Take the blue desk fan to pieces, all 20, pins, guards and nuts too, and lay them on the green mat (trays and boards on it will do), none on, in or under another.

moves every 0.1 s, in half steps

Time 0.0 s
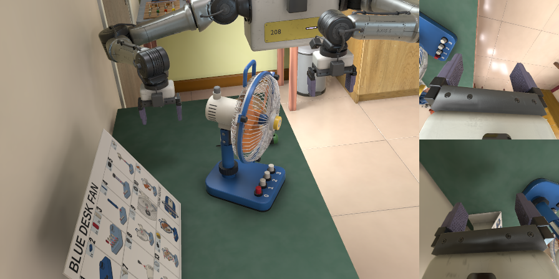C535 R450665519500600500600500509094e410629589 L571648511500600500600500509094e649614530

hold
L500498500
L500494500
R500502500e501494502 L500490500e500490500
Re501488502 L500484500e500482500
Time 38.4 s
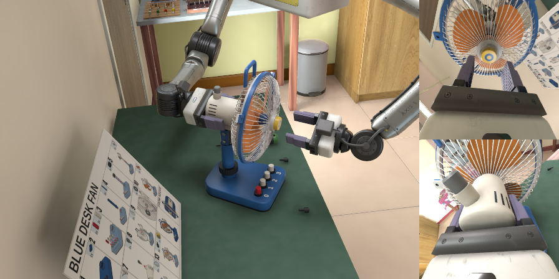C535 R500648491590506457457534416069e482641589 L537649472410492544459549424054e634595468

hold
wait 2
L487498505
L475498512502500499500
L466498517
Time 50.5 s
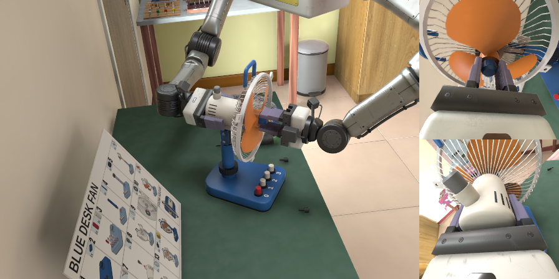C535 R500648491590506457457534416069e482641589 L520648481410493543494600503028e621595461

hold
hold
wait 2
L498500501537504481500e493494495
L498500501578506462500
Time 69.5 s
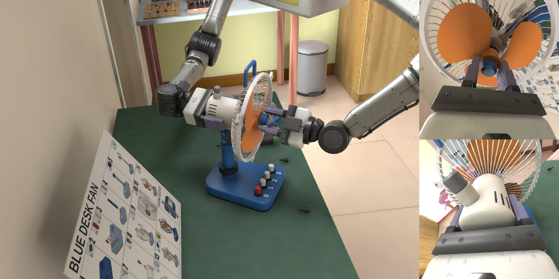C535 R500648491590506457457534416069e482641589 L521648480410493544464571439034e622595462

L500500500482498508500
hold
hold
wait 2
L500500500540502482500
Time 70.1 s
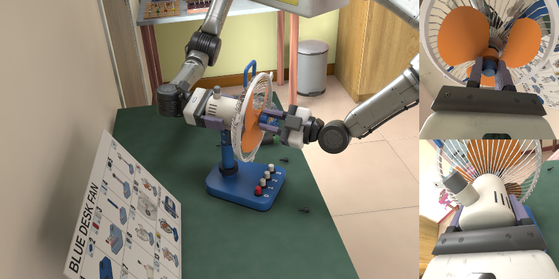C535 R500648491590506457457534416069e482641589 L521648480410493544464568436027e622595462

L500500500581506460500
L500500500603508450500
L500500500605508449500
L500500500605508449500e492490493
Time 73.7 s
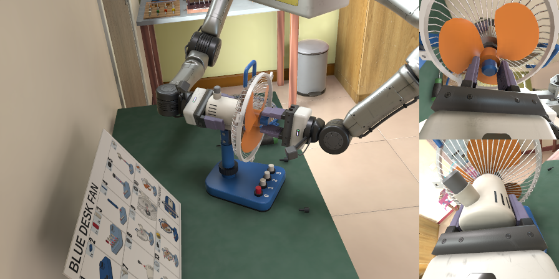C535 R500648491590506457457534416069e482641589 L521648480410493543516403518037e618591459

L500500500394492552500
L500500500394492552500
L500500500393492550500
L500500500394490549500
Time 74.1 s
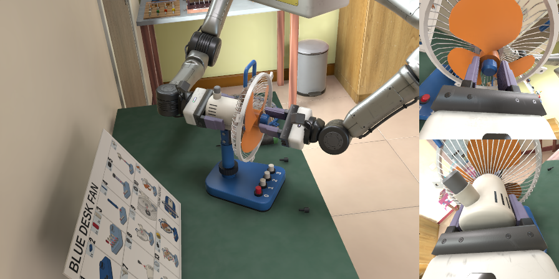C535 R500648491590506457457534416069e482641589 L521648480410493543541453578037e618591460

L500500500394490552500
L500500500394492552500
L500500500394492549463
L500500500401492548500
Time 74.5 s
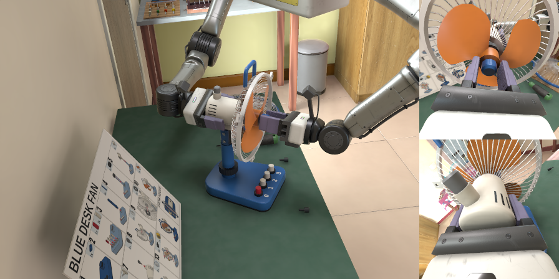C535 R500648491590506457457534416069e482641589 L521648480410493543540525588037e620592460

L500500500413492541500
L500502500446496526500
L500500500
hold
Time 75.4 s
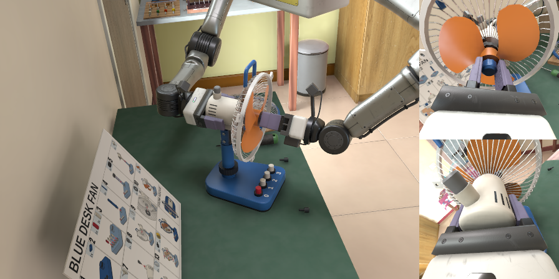C535 R500648491590506457457534416069e482641589 L521648480410493543535548580027e620593461

L500500500603508450500
L500500500606508451500
L500500500607508450500e490492494
L500500500607510450500
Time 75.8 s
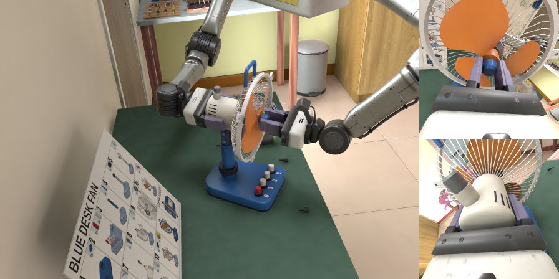C535 R500648491590506457457534416069e482641589 L521648480410493543543477587027e619592460

L500500500606510451500
L500500500607508450500
L500500500606508448500
L500500500606510448500
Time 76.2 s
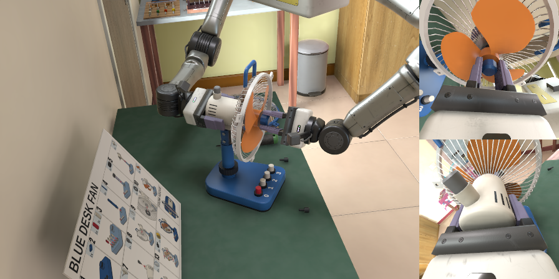C535 R500648491590506457457534416069e482641589 L521648480410493543522408532027e618591459

L502502499607508450500
L505502497607508450500
L505502497606508448500
L507502496605508449500
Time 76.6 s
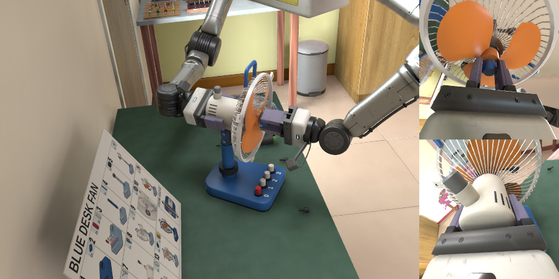C535 R500648491590507457457534416069e482641589 L521648480410493543487411457027e617590459

L509502495599508452500
L510502494586508457500
L510502494554504474500
L510502494521502488500
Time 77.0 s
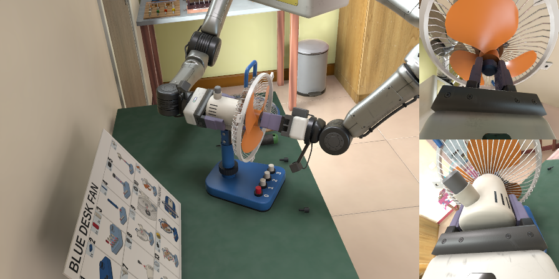C535 R500648491590507457457534416069e483641589 L522648480410493543467448421027e617589459

hold
hold
L503502498497500499510
L500502500492500502500
L498502501462496517500e494498497
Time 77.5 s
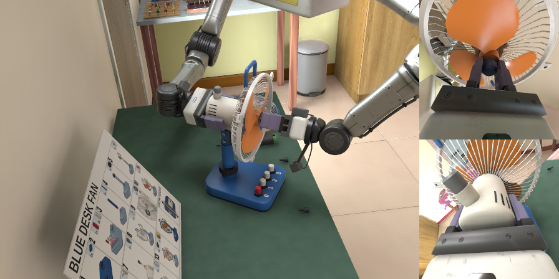C535 R500648491590507457457534417069e482641589 L521648480410493543467448422027e617589458

L500502500429494534500
L500500500409494543500
L500500500403492544500
L500500500401492545500
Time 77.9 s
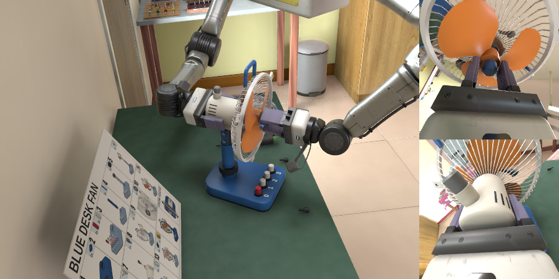C535 R500648491590506457457534416069e482641589 L521648480410493543486411456037e617590459

L500500500404492546500
L500500500404492546500
L500500500404492546500
L500500500404492546500
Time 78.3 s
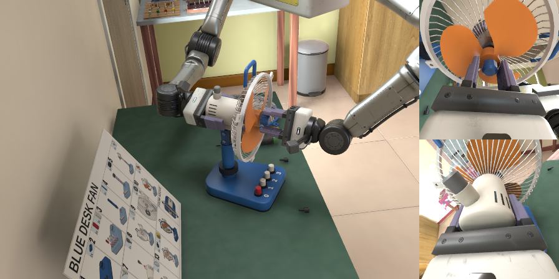C535 R500648491590506457457534416069e482641589 L521648480410493543522408532037e618591459

L500500500404492546500
L500500500404492546500
L500500500406492545500
L500500500406492545500
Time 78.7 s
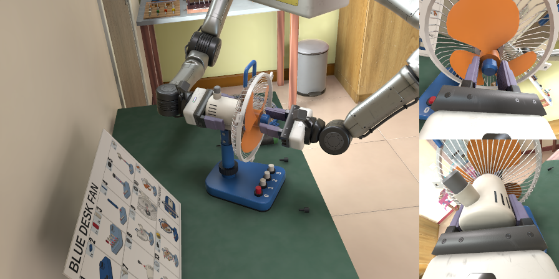C535 R500648491590506457457534416069e482641589 L521648480410493543542460582037e619592460

L500500500404492546500
L500500500403492544500
L500500500403492544463
L500500500411494542500
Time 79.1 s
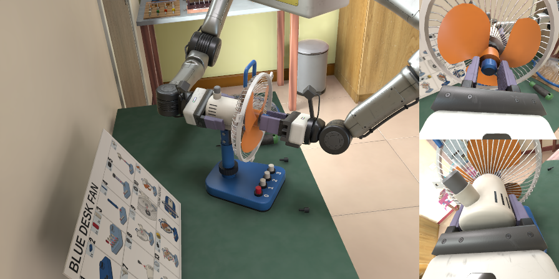C535 R500648491590506457457534416069e482641589 L521648480410493543538535586037e620593461

L500500500422494538500
L500500500451496523500e496496498
hold
hold
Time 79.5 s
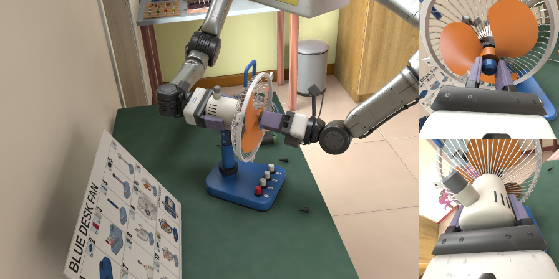C535 R500648491590506457457534416069e482641589 L521648480410493543526570567028e620593460

hold
hold
hold
L499502503542504481500
L499502503581508460500
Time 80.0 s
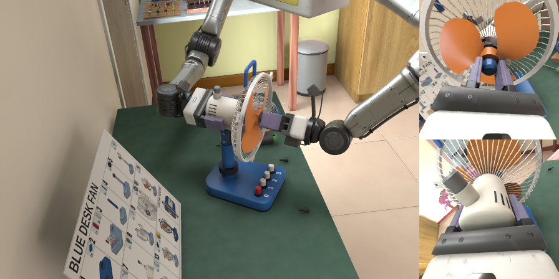C535 R500648491590506457457534416069e482641589 L521648480410492543533553578028e620593460

L498500501603510450500
L498500501607510450500
L500500500607510450500
L500500500606508451500
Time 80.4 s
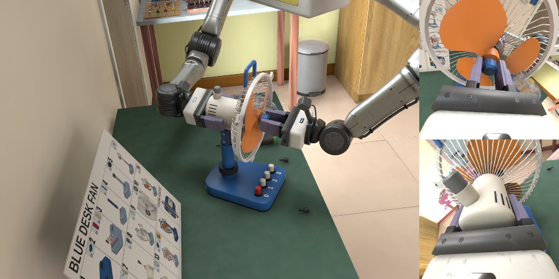C535 R500648491590506456457534417069e482641589 L522648480410493543543482588028e619592460

L498500501605508449500
L500500500607510450500
L500500500607510450500
L499500498606508448500
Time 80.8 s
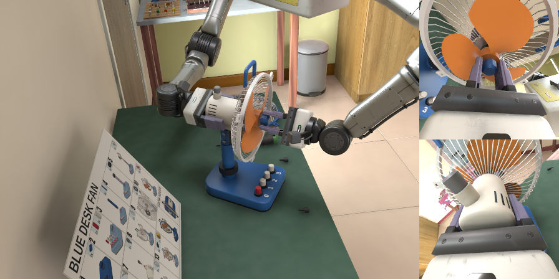C535 R500648491590506456457534416069e482641589 L522648480410493543525410536028e618591459

L502502499606508448500
L503502498606508448500
L505502497606508448500
L505502497605508449500
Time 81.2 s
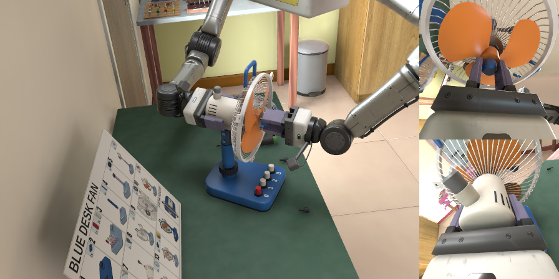C535 R500648491590507456457534417069e482641589 L522648480410493543493405470028e618590459

L505502497599508452500e493490495
L505502497587506459500
L504502495554504474500
hold
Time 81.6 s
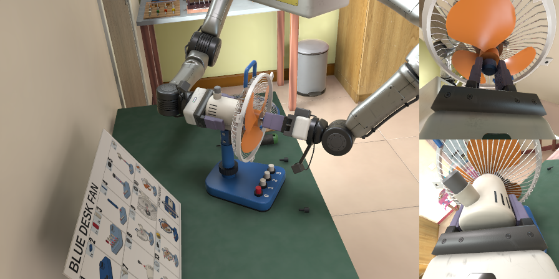C535 R500648491590507456457534417069e482641589 L523648479410493543468444424028e617589458

hold
hold
L500502500500500500500
L508502498
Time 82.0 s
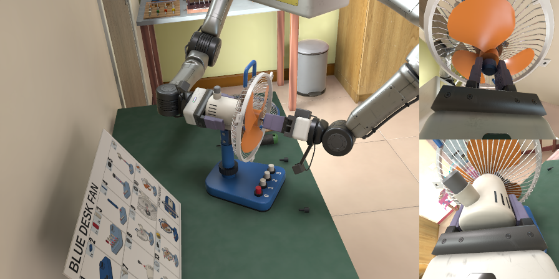C535 R500648491590506457457534416069e482641589 L523648479410493543468444423028e617589458

L525502491
L528516481491498492500
L519540477474492478500
L506570478459490466500
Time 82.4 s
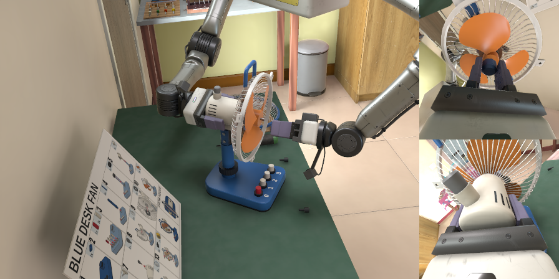C535 R500648491590506457457534416069e482641589 L528654475409507540464439429028e620587459

L501596478457488458500
L509610479459490452500
L522610485462490450500
L536602491466492448500
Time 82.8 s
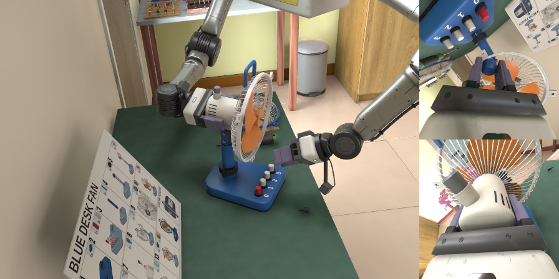C535 R500648491590506457457534416069e482641589 L531676471416547526447435445028e619589459

L545590495469494446500
L545572497473496449500
L539554503481498458500
L534544506485498462500
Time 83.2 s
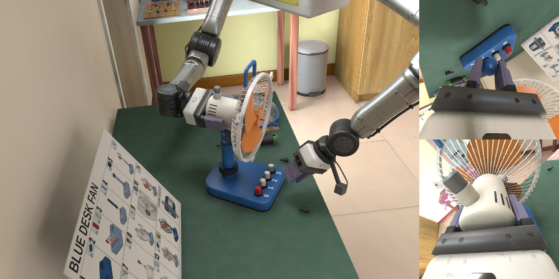C535 R500648491590506457457534416069e482641589 L539690471436576513429448454028e620592460

L532544503482500457500
L530548504479502447500
L523548503481504442500
L515544503482504441500
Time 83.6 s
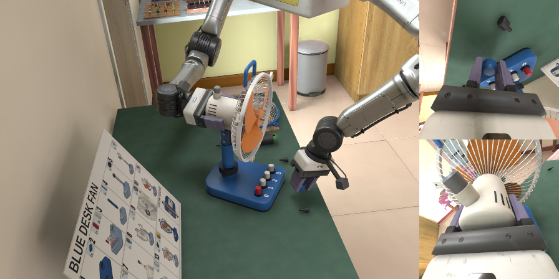C535 R500648491590506457457534416069e482641589 L545700472468595503412472461028e618598461

L510532501484506444500
L507522500487506452500
L504522500491504468500
L502524499496502484515
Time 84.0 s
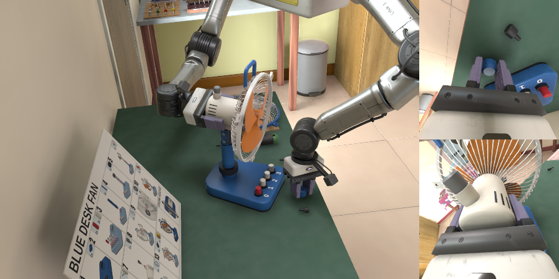C535 R500648491590506457457534416069e482641589 L546705472497600495406495465028e608605460

L502518499
hold
hold
hold
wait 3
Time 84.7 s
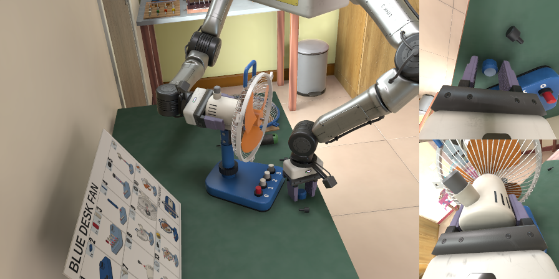C535 R500648491590506457457534416069e482641589 L546707472497600495406496465043e607607461

L498472501506498503509
L495444503515496510500
L486432499530488520500
L474436499545480530500
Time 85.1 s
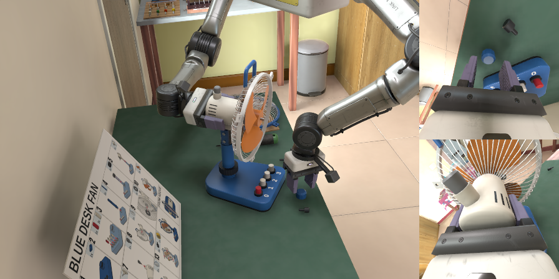C535 R500648491590506457457534416069e482641589 L545700473493600502407494463045e612601460

L461438500554474534500
L453438502554470534500
L447438505554468534500
L449438511554466534500
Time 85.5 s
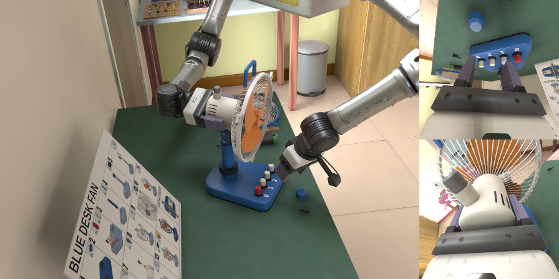C535 R500648491590506457457534416069e482641589 L536685473464586537420492441052e617595460

L453438515554464534500
L462434517554464534500
L472430516552466535500
L481428515551468537500
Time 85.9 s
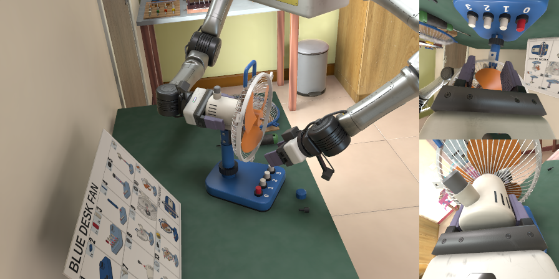C535 R500648491590506457457534416069e482641589 L528673476438560550437499423052e622595462

L490426515550470538500
L499426510547472542500
L502434503544476544500
L501446502537480544500
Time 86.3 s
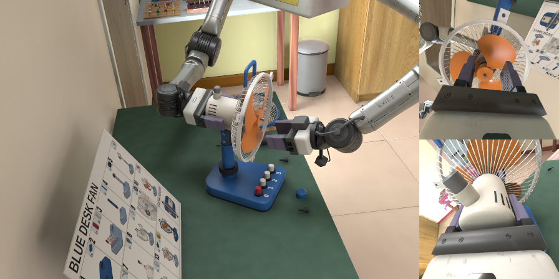C535 R500648491590506457457534416069e482641589 L527657478414517548453514413052e627595465

L497464502528486537500
L493480504518492527500e493524504
L495492503509498516500
L497496502503500505500
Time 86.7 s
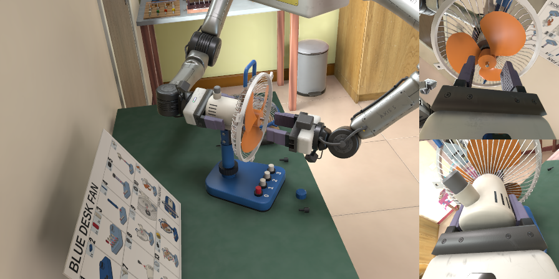C535 R500648491590506457457534416069e482641589 L526651478410493543457517412052e627599466

L501500502
hold
hold
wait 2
L480498509
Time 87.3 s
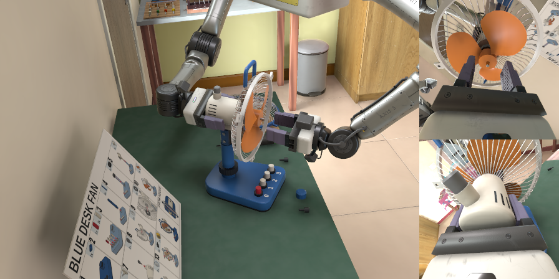C535 R500648491590506457457534416069e482641589 L526651478410493543457517412052e627599466

L462498517500500500460
L456496520500500500460
L468498516500500500460
L484498509
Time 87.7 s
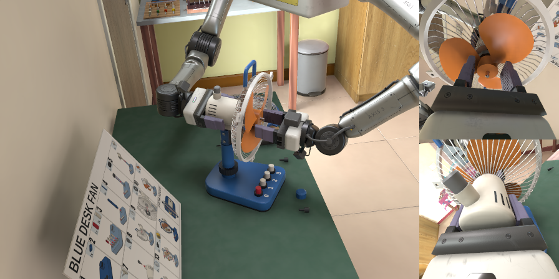C535 R500648491590506457457534416069e482641589 L519651482410493543456517412052e624604466

hold
L499500498500500500460
L497500499500500500490
L498500501500500500490
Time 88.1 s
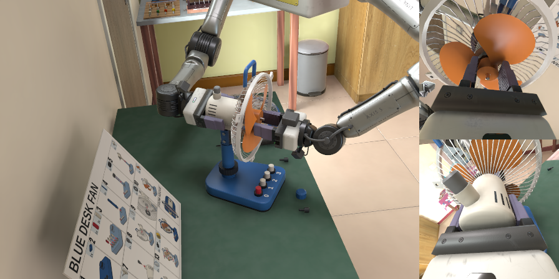C535 R500648491590506457457534416069e482641589 L518651482410493543456517412041e624604466

L498500501500500500490
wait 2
L509500495
L520500491
L529502486
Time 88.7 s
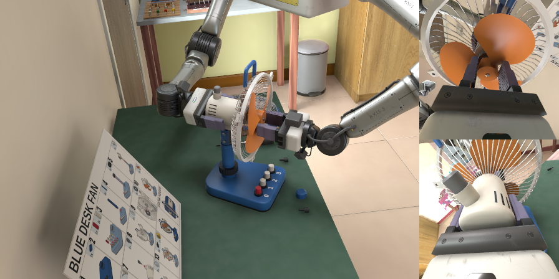C535 R500648491590506457457534416069e483641589 L521651481410493543456517412041e625603466

L532502484
L537504481
L543504478499500498500
L547508473491502492500
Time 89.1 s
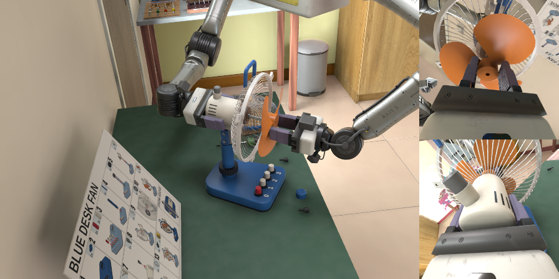C535 R500648491590506456457534416069e482641589 L527652478410493543456517412041e628598466

L545510465478504485500
L526516453464508477500
L506524441455512470500
L492530433451514466500
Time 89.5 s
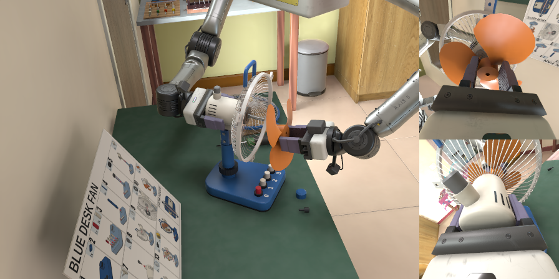C535 R500648491590506457457534416069e482641589 L533655468414518547453504412041e629590464

L485532430449516467500
L485536430449518467500
L486542432449520467500
L490548434451520466500
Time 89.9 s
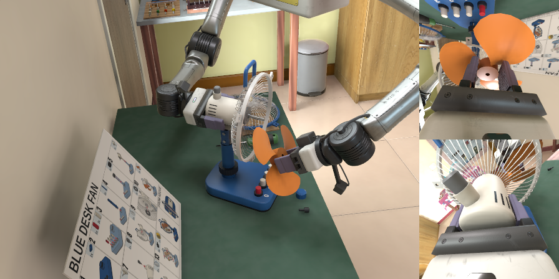C535 R500648491590506457457534416069e482641589 L530664452430558543439483423041e624591462

L494554437452522465500
L494560434452524465500
L495566431453524462500
L494572430457524460500
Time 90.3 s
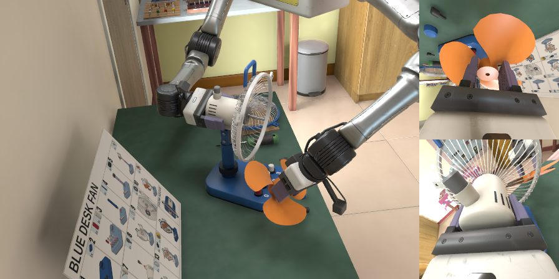C535 R500648491590506457457534416069e482641589 L529677438455585529422479441041e614597459

L493578428458526459500
L491580429462526457500
L489578433463524456500
L492570447469522458500
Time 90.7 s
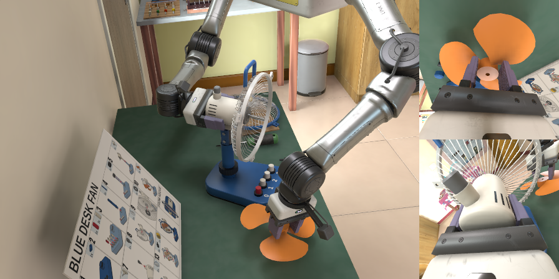C535 R500648491590506457457534416069e482641589 L527693424486599509409491460041e596606458

L497562463475520464500
L501552481484512477500
L501542495494506490515
L503526501499502498500
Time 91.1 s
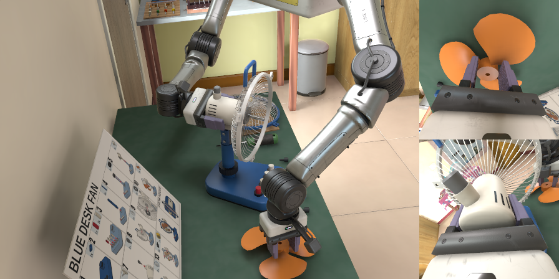C535 R500648491590506457457534416069e483641589 L526702420500600500406501467041e583612460

hold
hold
hold
hold
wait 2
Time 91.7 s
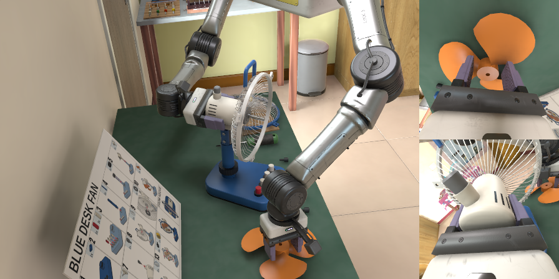C535 R500648491590506457457534416069e482641589 L526703420500600500405500468056e582613460

L499478503502508503507
L499458503504520511500
L501454506508542526500
L504466514510564538500
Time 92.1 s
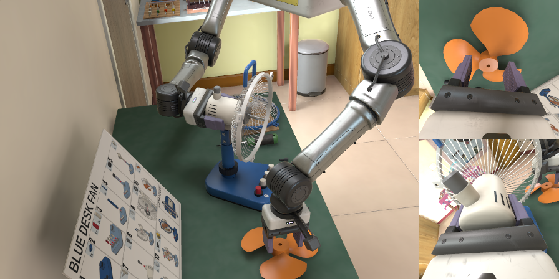C535 R500648491590506457457534416069e482641589 L526696420491600504402492482063e589609459

L508468526507574544500
L509460532505574548500
L509452536502572552500
L509448543500568556500
